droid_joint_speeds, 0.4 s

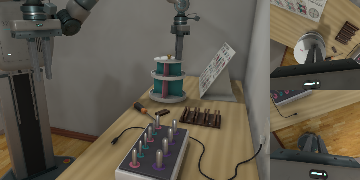R joints 100 24 -84 104 -79 98 -102, 551 -56 272, 0 0 -100, 6 -100 0, 22. L joints 148 30 143 92 -1 46 -160, 471 660 232, 0 0 -100, 91 -42 0, 7. Torso joints 673. Base. Camera 1252 -256 456, -74 59 -32, 63 78 -1

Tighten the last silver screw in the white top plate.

[0.00, 0.00, 0.00, 0.00, 0.00, 0.00, 0.00, 0.83, -0.01, -0.01, -0.01, 0.00, 0.00, 0.00, 0.01, 0.83, 0.000, 0.000, 0.000, 0.000]
